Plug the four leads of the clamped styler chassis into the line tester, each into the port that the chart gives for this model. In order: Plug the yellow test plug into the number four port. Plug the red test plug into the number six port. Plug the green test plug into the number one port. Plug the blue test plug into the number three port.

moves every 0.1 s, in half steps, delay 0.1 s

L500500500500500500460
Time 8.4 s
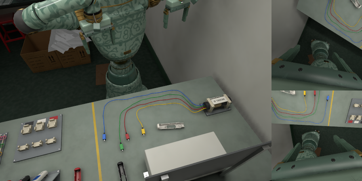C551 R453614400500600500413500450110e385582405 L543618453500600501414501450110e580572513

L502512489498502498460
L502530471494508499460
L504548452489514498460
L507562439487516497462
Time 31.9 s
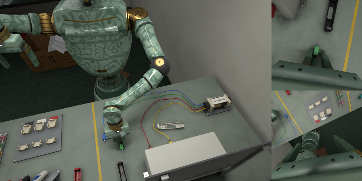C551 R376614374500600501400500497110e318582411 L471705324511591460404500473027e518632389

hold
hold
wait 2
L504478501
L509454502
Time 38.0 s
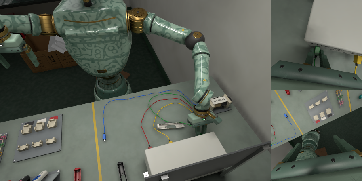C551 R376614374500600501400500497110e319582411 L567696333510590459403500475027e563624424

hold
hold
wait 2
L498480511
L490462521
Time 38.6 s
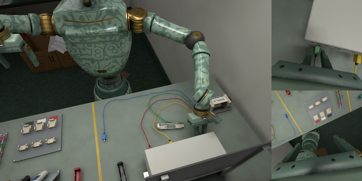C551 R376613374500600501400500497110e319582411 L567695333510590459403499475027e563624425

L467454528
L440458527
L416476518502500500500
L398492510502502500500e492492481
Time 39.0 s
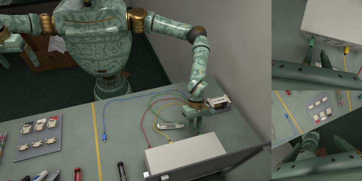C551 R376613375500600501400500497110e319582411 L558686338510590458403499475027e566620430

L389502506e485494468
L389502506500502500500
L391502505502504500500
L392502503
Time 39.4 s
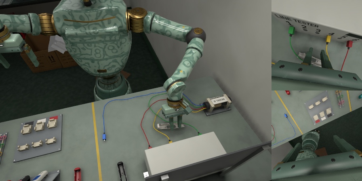C551 R376613374500600501400500497110e319582411 L534686339510590458403500476027e563620425

L390502503500504502500
L391502505500504502500
L391500505500504500500
L391500505500504500500e450500441
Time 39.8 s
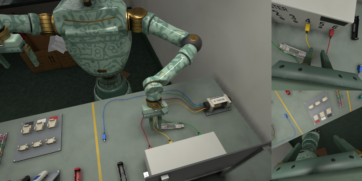C551 R376614374500600501400500497110e319582411 L511687340509591459402500479027e557621414

L391502505e444496441
L391502505500504500500
L391500505500504500500
L393502505
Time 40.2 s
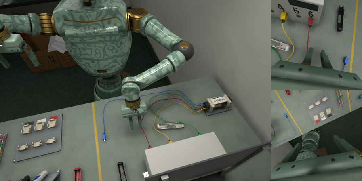C551 R376613374500600501400500497110e319582411 L487687340508590458402500481027e545621401

L393506505500504502500
L395512504
L401520505500504500500
L411528505500504500500
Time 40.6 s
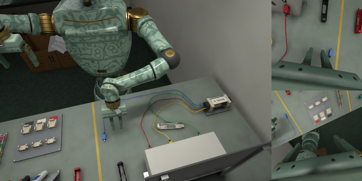C551 R376614374500600501400500497110e319582411 L464689341507591458401500483027e528623391

L429530503
L449526503500502500500
L472516502
L486508501
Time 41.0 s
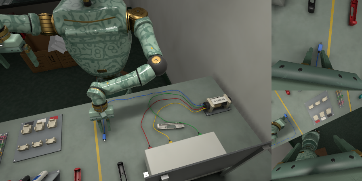C551 R376614374500600501400500497110e319582411 L451695341507591458401500485027e514628386

hold
hold
hold
L494510489
L488522480500502502500
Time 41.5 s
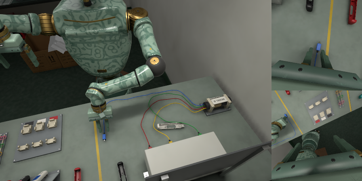C551 R376614374500600501400500497110e319582411 L450696341506591458401500485027e513629386

L488532480
L493534485
L496528493
L500520498498500500500
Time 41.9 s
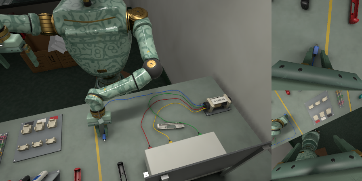C551 R376614374500600501400500497110e318582411 L447702337506591459401500486027e509633386

hold
L500502502
hold
L500500502500500500473
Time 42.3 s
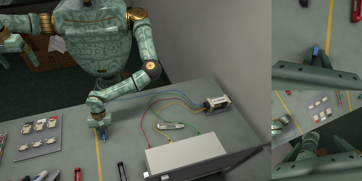C551 R376614374500600501400500497110e318582411 L447705337505591458401499486027e508635386

hold
hold
hold
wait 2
L506476501e507480496
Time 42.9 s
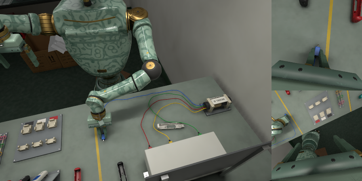C551 R376614374500600501400500497110e318582411 L447705337505591458401499486015e508635387

L514452499e517466494
L525434501e530456498
L539428502
L564432501500498500500
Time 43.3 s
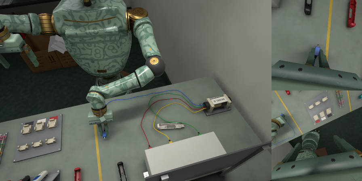C551 R376614374500600501400500497110e318582411 L450697337505590458401499486015e512629386

L586448500500496498500
L602468496
L610486497502496500500
L612496498502494500500
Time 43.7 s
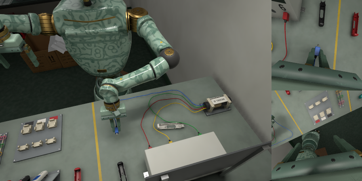C551 R376614374500600501400500497110e318582411 L470685336506590458401500484015e527622390

L610500499500496500500
L610500497500496500500
L612500496500496500500
L610498497498496500500
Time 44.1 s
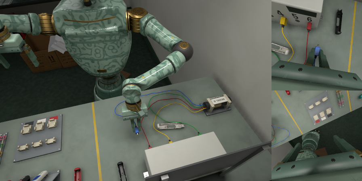C551 R376614374500600501400500497110e318582411 L494685336507591459402499481015e544622401

L610500497498496498500
L608500497500494498500e543492548
L610498497e539490547
L610502497500496500500e534494546
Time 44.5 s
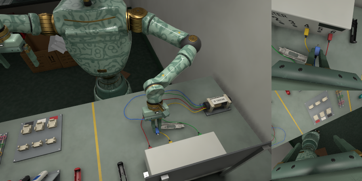C551 R376614374500600501400500497110e318582411 L517685335509590458403500478015e555621412

L605508496500496500500
L586524492
L563538486
L535540484498498498500
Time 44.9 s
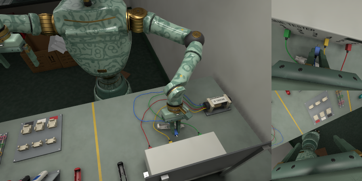C551 R376613375500600501400500497110e318582411 L538689334510591459403500476015e561621420

L515536486
L503522493
L500508498500500500500
L500502500
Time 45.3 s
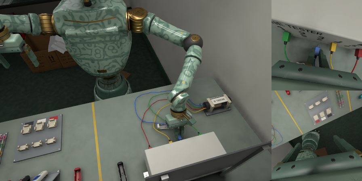C551 R376614374500600501400500497110e318582411 L541696332511590459403500475015e560624419

hold
hold
hold
L502496491
L504494481
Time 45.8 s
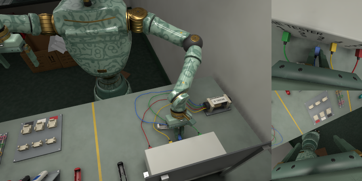C551 R376614374500600501400500497110e319582411 L541696332510590459403500475015e560625419

L504496479
L504498481
L506498480
L507498474
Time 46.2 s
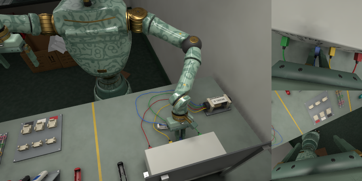C551 R376613375500600501400500497110e319582411 L542696328510591459403500475015e558625416

L507502474
L507502474
L507502476
hold
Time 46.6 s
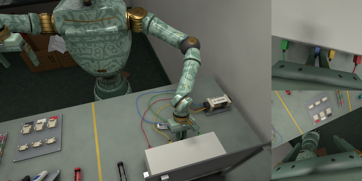C551 R376613375500600500400500497110e319582411 L543695326510592461403500475015e556625414

L505502485
L503502493
L502502498
L500502498
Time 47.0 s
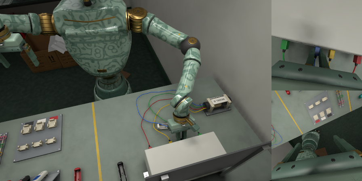C551 R376613375500600501400500497110e318582411 L543695326510591461403500475015e556625414

L500502498
hold
hold
L498502500
L498500502
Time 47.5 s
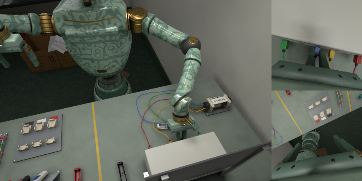C551 R376613375500600501400500497110e318582411 L543695326510591459403500475015e557625415

hold
hold
hold
L499500504500500502512
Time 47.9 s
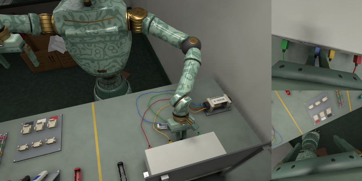C551 R376614374500600501400500497110e318582411 L543695326511590459403500475015e557625415

hold
hold
hold
L499490504
L496476511
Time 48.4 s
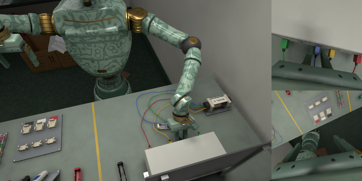C551 R376613374500600501400500497110e319582411 L543695327510591459403499475027e557625416

L493458524
L491444535
L489436545500500498528e524468534
L488436556e525468540
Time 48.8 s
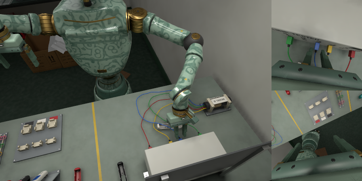C551 R376614374500600501400500497110e319582411 L541687331510590459403499475027e561622420

L488442558502500500536
L489452552
L490464541
L494476528
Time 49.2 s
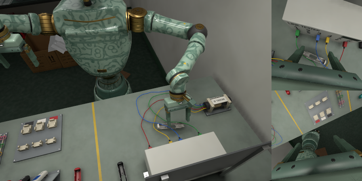C551 R376614375500600501400500497110e318582411 L539675342511590459403500475080e566616429

L495486515
L497494507
L500498502
hold
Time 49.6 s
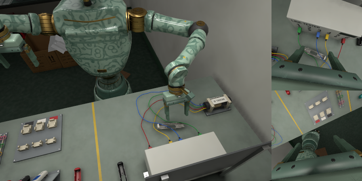C551 R376614374500600501400500497110e318582411 L538672346511591459403500475080e567615431

hold
hold
hold
hold
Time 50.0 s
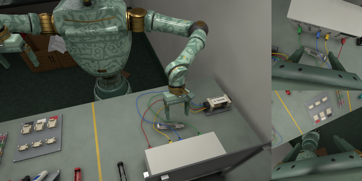C551 R376613374500600501400500497110e318582411 L538672346511591459403500475080e567615431

hold
hold
hold
hold
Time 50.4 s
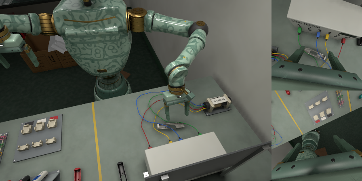C551 R376614374500600501400500497110e318582411 L538672346511591459403500475080e567615431

done
